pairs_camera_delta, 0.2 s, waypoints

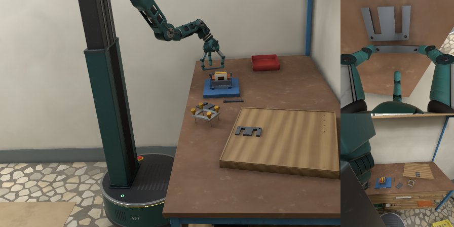R 245 -281 2297, 10 91 41, -90 -9 42, 94, tips 0 -63 152, 52 30 152, -37 21 151. Base. Camera 774, -10 -90 -42

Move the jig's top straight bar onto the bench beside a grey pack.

position x=-5 y=-4 z=+40 rotation rx=+0.4 ry=-2.4 rz=-0.9 grip=-18 thumb thumb_x=+0 thumb_y=+12 thumb_z=+1 index index_x=-14 index_y=-11 index_z=+0 middle middle_x=+2 middle_y=-1 middle_z=+0 | base forward=+0 left=+0 turn_left=+0.0
